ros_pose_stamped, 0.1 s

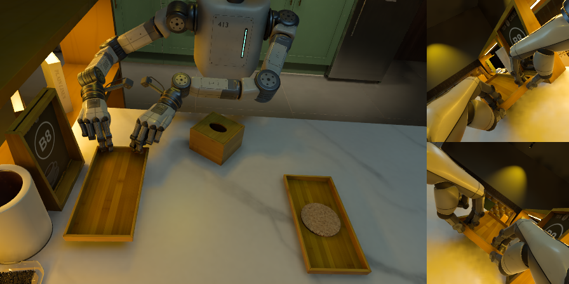R 494 -348 57, 52 19 -83, 81 21 55, 0, tips 18 39 122, 25 56 126, 7 52 124, -10 43 56, -22 42 51. L 490 -259 56, 44 -29 -85, -80 31 -52, 0, tips 18 -42 123, 23 -61 125, 6 -53 124, -10 -43 56, -22 -42 51. Camera 1107 -116 628, -75 7 -65, 2 100 9
right_pose: {position: {x: 0.4939, y: -0.3482, z: 0.0568}, orientation: {x: 0.581, y: 0.761, z: 0.243, w: 0.159}}
right_gripper: {position: 0.0000}
right_thumb: {thumb_x: 0.0181, thumb_y: 0.0387, thumb_z: 0.1220}
right_index: {index_x: 0.0251, index_y: 0.0556, index_z: 0.1258}
right_middle: {middle_x: 0.0065, middle_y: 0.0519, middle_z: 0.1240}
right_ring: {ring_x: -0.0100, ring_y: 0.0432, ring_z: 0.0558}
right_little: {little_x: -0.0217, little_y: 0.0417, little_z: 0.0511}
left_pose: {position: {x: 0.4899, y: -0.2592, z: 0.0556}, orientation: {x: -0.531, y: 0.801, z: -0.253, w: 0.108}}
left_gripper: {position: 0.0003}
left_thumb: {thumb_x: 0.0178, thumb_y: -0.0416, thumb_z: 0.1225}
left_index: {index_x: 0.0230, index_y: -0.0610, index_z: 0.1250}
left_middle: {middle_x: 0.0057, middle_y: -0.0528, middle_z: 0.1245}
left_ring: {ring_x: -0.0101, ring_y: -0.0429, ring_z: 0.0561}
left_little: {little_x: -0.0218, little_y: -0.0416, little_z: 0.0511}

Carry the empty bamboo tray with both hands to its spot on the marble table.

right_pose: {position: {x: 0.5023, y: -0.3447, z: 0.0483}, orientation: {x: 0.581, y: 0.761, z: 0.240, w: 0.157}}
right_thumb: {thumb_x: 0.0177, thumb_y: 0.0692, thumb_z: 0.1055}
right_index: {index_x: 0.0191, index_y: 0.0343, index_z: 0.1155}
right_middle: {middle_x: 0.0046, middle_y: 0.0362, middle_z: 0.1141}
right_ring: {ring_x: -0.0103, ring_y: 0.0426, ring_z: 0.0559}
right_little: {little_x: -0.0211, little_y: 0.0413, little_z: 0.0516}
left_pose: {position: {x: 0.4991, y: -0.2569, z: 0.0470}, orientation: {x: -0.531, y: 0.802, z: -0.253, w: 0.105}}
left_gripper: {position: 0.0000}
left_thumb: {thumb_x: 0.0182, thumb_y: -0.0744, thumb_z: 0.1036}
left_index: {index_x: 0.0205, index_y: -0.0421, index_z: 0.1162}
left_middle: {middle_x: 0.0047, middle_y: -0.0360, middle_z: 0.1139}
left_ring: {ring_x: -0.0102, ring_y: -0.0431, ring_z: 0.0560}
left_little: {little_x: -0.0212, little_y: -0.0409, little_z: 0.0513}
